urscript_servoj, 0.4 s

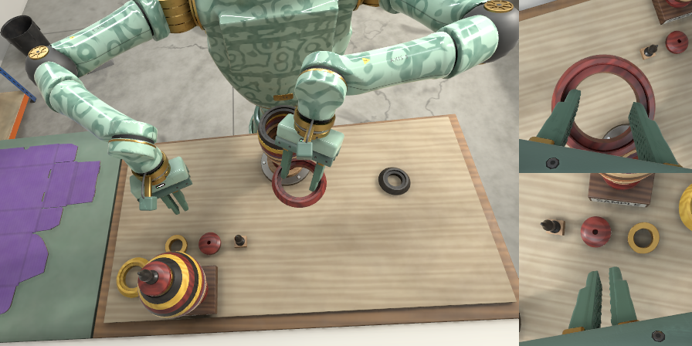R joints 108 56 -96 108 115 -92 60, 521 -261 1028, 25 9 -96, 33 -94 0, 10. L joints 113 22 -91 103 113 -91 77, 509 10 1099, 36 -21 -91, -53 -85 -1, 53. Torso joints 316. Base. Camera 771 -21 1679, -43 -8 -90, 5 99 -11
servoj([1.8775, 0.9821, -1.6780, 1.8779, 2.0010, -1.6064, 1.0452]) # right
rq_move(231) # right
servoj([1.9716, 0.3861, -1.5848, 1.7891, 1.9647, -1.5902, 1.3501]) # left
rq_move(133) # left
set_torso([0.316])
set_base([0.000, 0.000, 0.0000])

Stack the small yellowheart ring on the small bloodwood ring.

servoj([1.7194, 1.0052, -1.6500, 1.6104, 1.8798, -1.4484, 0.8001]) # right
servoj([2.0969, 0.3971, -1.5703, 2.0005, 2.0629, -1.6043, 1.5345]) # left
rq_move(128) # left
set_base([0.000, 0.000, -0.0002])
